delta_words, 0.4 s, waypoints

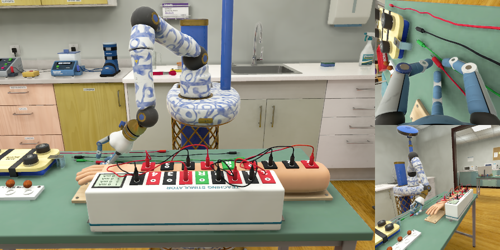R -317 477 961, -71 70 14, 68 72 -13, 24, tips 0 -20 146, 18 9 147, -17 10 146. Base. Camera 1297, -1 34 94, 100 2 0

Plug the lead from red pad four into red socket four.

R down 6 tipaway 0 open 1t500500500i500503500m500502501 B500500500
